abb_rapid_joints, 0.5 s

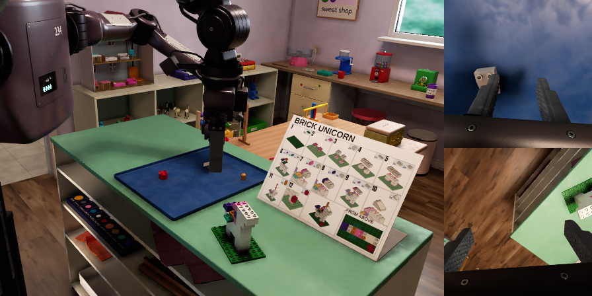R joints 132 30 -122 100 -76 34 154, 488 -152 378, 0 0 -100, 0 100 0, 110. L joints 90 69 -123 75 -55 8 -92, 456 513 81, 4 -1 -100, -20 -98 1, 44. Torso joints 874. Base. Camera 509 -782 644, -2 92 -38, 100 4 5
T_ROB_R: MoveAbsJ [132.3,30.1,-121.7,100.3,-75.8,33.6,154.2], vmax, fine, tool0;
T_ROB_R: g_MoveTo 110.0;
T_ROB_L: MoveAbsJ [90.2,69.0,-123.4,75.2,-54.9,8.4,-92.3], vmax, fine, tool0;
T_ROB_L: g_MoveTo 44.2;
Set_torso [874.3];
Set_base [0.0,0.0,0.0];

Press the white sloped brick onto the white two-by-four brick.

T_ROB_R: MoveAbsJ [132.3,30.2,-121.8,100.3,-75.8,33.6,154.2], vmax, fine, tool0;
T_ROB_L: MoveAbsJ [82.8,65.1,-122.9,61.4,-52.8,14.9,-86.9], vmax, fine, tool0;
Set_base [0.0,-0.1,0.0];
